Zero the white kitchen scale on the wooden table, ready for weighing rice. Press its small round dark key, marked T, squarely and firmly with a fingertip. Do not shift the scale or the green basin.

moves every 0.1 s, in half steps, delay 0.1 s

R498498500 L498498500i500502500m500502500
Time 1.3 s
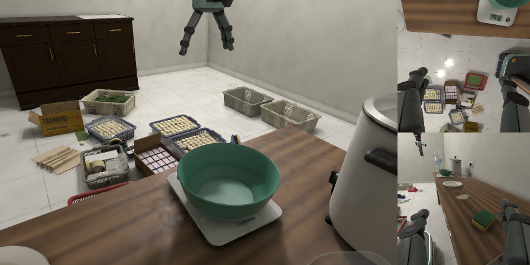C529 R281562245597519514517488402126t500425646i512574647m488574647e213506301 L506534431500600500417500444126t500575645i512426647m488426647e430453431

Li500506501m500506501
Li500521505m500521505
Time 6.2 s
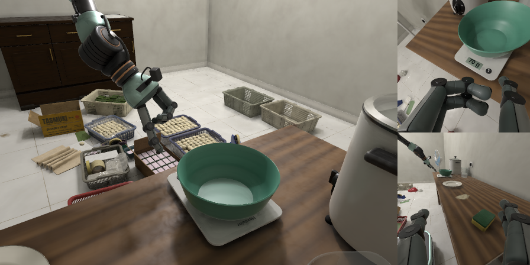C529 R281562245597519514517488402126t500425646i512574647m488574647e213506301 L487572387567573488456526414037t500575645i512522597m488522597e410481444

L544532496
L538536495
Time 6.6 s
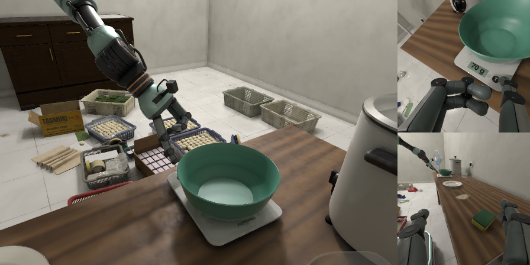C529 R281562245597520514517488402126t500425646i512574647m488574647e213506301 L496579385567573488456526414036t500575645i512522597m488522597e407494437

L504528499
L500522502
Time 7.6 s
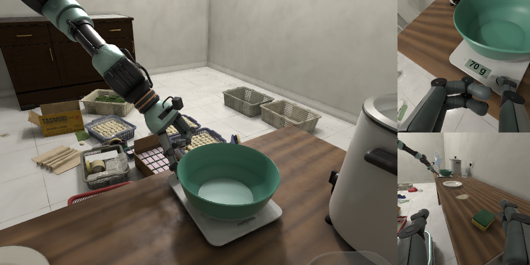C529 R281562245597519514517488402126t500425646i512574647m488574647e213506301 L498588385567573486456524413035t500574646i512522597m488522597e404502430

L469444508
L457448508
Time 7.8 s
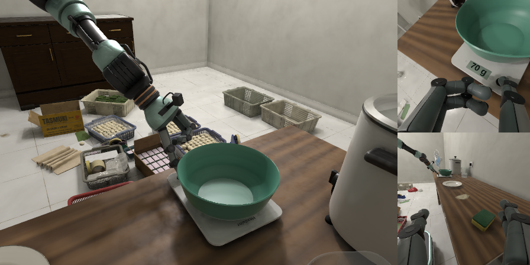C529 R282562245597520514517488402126t500425646i512574647m488574647e213506301 L498584385567573487456525414036t500575646i512522597m488522597e405498434

L457458508
L471476506
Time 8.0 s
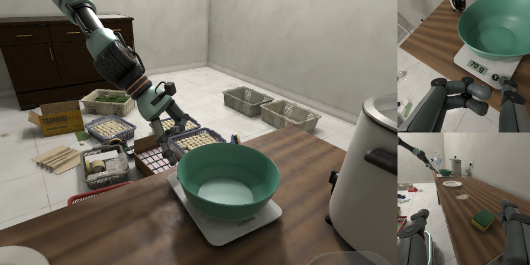C529 R281562245597519514517488402126t500425646i512574647m488574647e213506301 L493578386567573488456526414036t500575646i512522597m488522597e407491440

L486490503
hold
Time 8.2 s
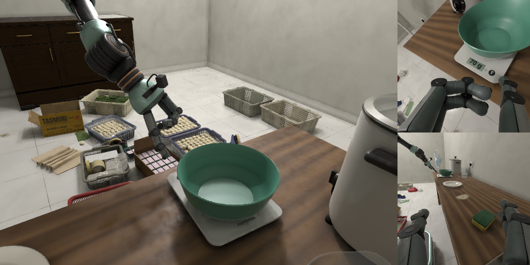C529 R281562245597519514517488402126t500425646i512574647m488574647e213506301 L489575387567573488456526414036t500575646i512522597m488522597e408486443

hold
L498496498t500499500i500498505m500498505
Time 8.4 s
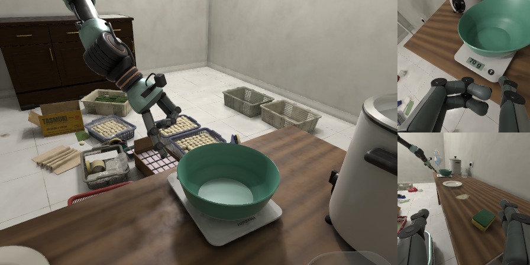C529 R281562245597519514517488402126t500425646i512574647m488574647e213506301 L489575387567573488456526414036t500575646i512522597m488522597e408486443

L487488494502498500500t500485501i500457545m500457545
L471478487504498499500t500492499i500423550m500423550
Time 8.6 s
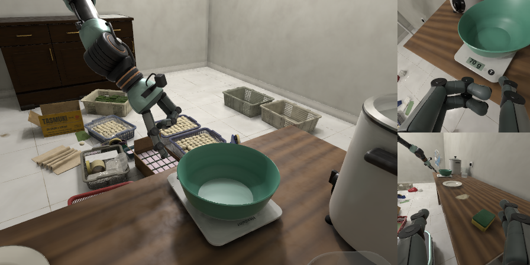C529 R281562245597520514517488402126t500425646i512574647m488574647e213506301 L489575387567573488456526414036t500575646i512522597m488522597e408486443

L455468478506498499500t500503499i500418535m500418535
L441458470508498500500t500511499i500439507m500439507
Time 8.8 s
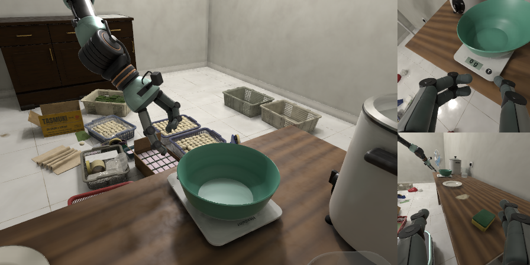C529 R281562245597520514517488402126t500425646i512574647m488574647e213506301 L488574386567573489457526414044t500566647i512505628m488505628e409484444

L435454470508498500500i500470498m500470498
L438456471506498499500i500486498m500486498
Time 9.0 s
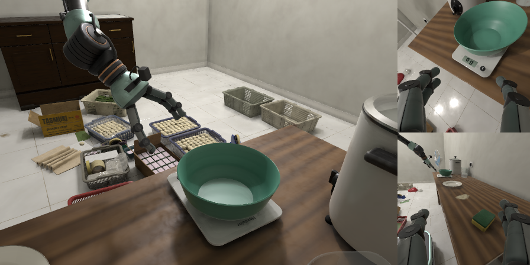C529 R281562245597519514517488402126t500425646i512574647m488574647e213506301 L480569382568573492458530414115t500572646i512440649m488440649e410481445

L451466479504498499500
L467476486i500498499m500498499
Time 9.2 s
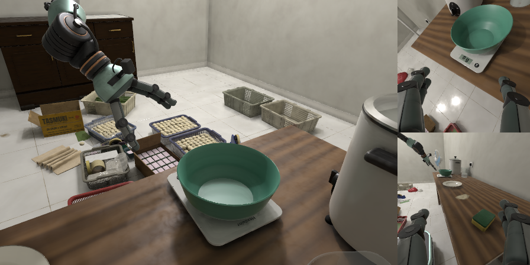C529 R281562245597519514517488402126t500425646i512574647m488574647e213506301 L474564379568573494459532415126t500575646i512428647m488428647e411478445

L484488493502500500500
hold
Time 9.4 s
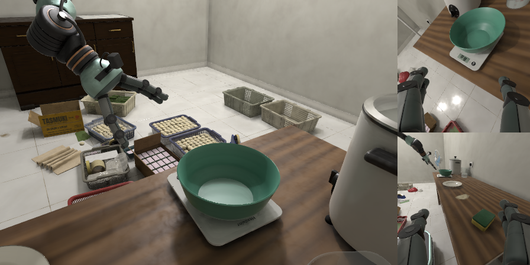C529 R281562245597519514517488402126t500425646i512574647m488574647e213506301 L470562377568573495459533415126t500575645i512426647m488426647e412477445

hold
hold
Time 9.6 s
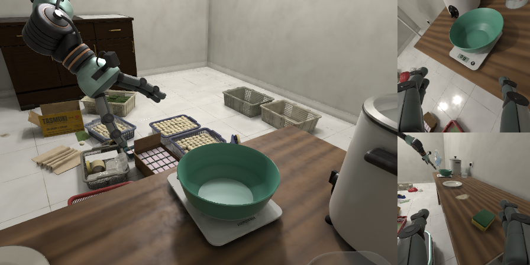C529 R281562245597519514517488402126t500425646i512574647m488574647e213506301 L469561377568573496459533415126t500576645i512426647m488426647e411478445

hold
hold
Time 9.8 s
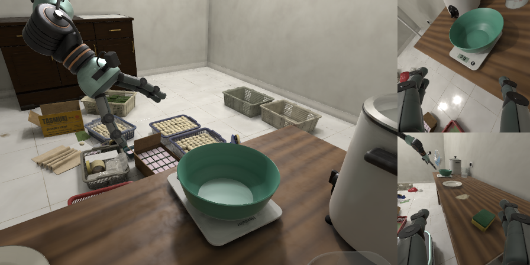C529 R281562245597519514517488402126t500425646i512574647m488574647e213506301 L469561377568573496459533415126t500576645i512426646m488426646e411478445

hold
hold
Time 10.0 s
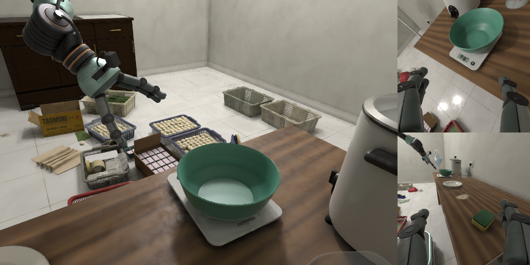C529 R281562245597519514517488402126t500425646i512574647m488574647e213506301 L469561377568573496459533415126t500576645i512426646m488426646e411478445

hold
hold
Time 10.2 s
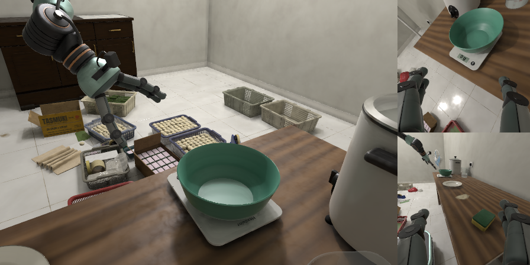C529 R281562245597519514517488402126t500425646i512574647m488574647e213506301 L469561377568573496459533415126t500576645i512426646m488426646e411478445

hold
hold
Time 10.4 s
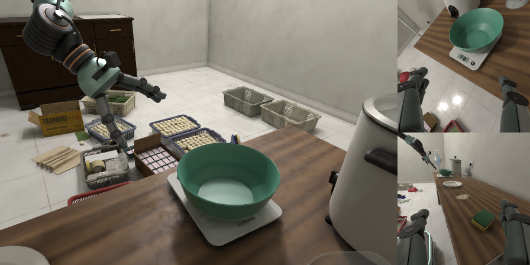C529 R281562245597519514517488402126t500425646i512574647m488574647e213506301 L469561377568573496459533415126t500576645i512426646m488426646e411478445

done
